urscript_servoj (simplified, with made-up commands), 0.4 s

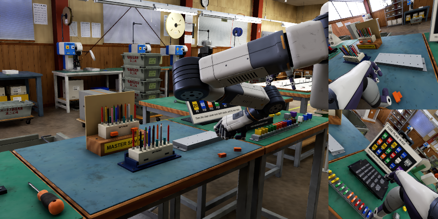R joints 10 139 -50 130 -36 3 155, 356 -471 209, 0 0 -100, 100 0 0, 96, tips 15 -12 123, 21 106 124, 4 106 125, -13 107 122, -28 104 102. L joints 72 14 -114 125 -161 102 -28, 400 -22 50, 24 -31 -92, -89 -45 -7, 23, tips 17 -21 107, 17 -73 107, 6 -44 74, -10 -40 66, -21 -39 60. Torso joints 701. Base. Camera -24 963 372, 58 -79 -20, -80 -59 2
right: servoj([0.1665, 2.4189, -0.8716, 2.2610, -0.6364, 0.0454, 2.7100])
right: rq_move(0)
right: set_thumb([0.015, -0.012, 0.123])
right: set_index([0.021, 0.106, 0.124])
right: set_middle([0.004, 0.106, 0.125])
right: set_ring([-0.013, 0.107, 0.122])
right: set_little([-0.028, 0.104, 0.102])
left: servoj([1.2634, 0.2376, -1.9915, 2.1753, -2.8053, 1.7809, -0.4885])
left: rq_move(195)
left: set_thumb([0.017, -0.021, 0.107])
left: set_index([0.017, -0.073, 0.107])
left: set_middle([0.006, -0.044, 0.074])
left: set_ring([-0.010, -0.040, 0.066])
left: set_little([-0.021, -0.039, 0.060])
set_torso([0.701])
set_base([0.000, 0.000, 0.0000])

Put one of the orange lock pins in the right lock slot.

right: servoj([0.1660, 2.4184, -0.8715, 2.2624, -0.6364, 0.0431, 2.7102])
left: servoj([1.2356, 0.0617, -2.0939, 2.0477, -2.7642, 1.8042, -0.2655])
left: set_thumb([0.016, -0.021, 0.107])
left: set_ring([-0.010, -0.041, 0.066])
left: set_little([-0.021, -0.039, 0.059])
